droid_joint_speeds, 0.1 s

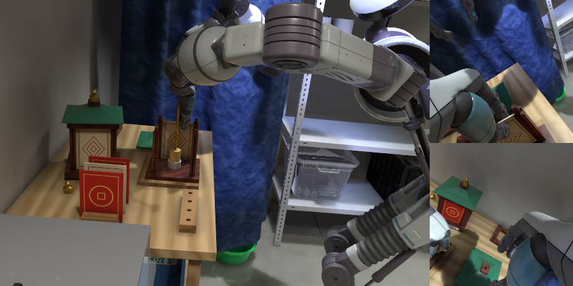R joints 106 23 -54 107 54 -100 48, 730 44 1131, 0 0 -100, 95 32 0, 55, tips 21 20 153, 30 96 155, 6 96 155. L joints -31 123 48 107 132 -36 -47, 695 211 964, 2 -7 -100, -35 94 -8, 2, tips 22 -45 153, 30 -67 155, 6 -68 154. Torso joints 406. Base. Camera 232 1475 1410, 25 -90 -35, -95 -30 10

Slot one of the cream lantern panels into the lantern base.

[0.00, 0.00, 0.00, 0.00, 0.00, 0.00, 0.00, 0.54, 0.000, 0.000, 0.000, 0.000, 0.000, 0.000, 0.000, 0.000, 0.000, 0.00, 0.00, 0.00, 0.00, 0.00, 0.00, 0.00, 0.92, -0.001, 0.028, 0.000, 0.000, -0.035, 0.000, 0.000, -0.028, 0.000, 0.000, 0.000, 0.000, 0.00]
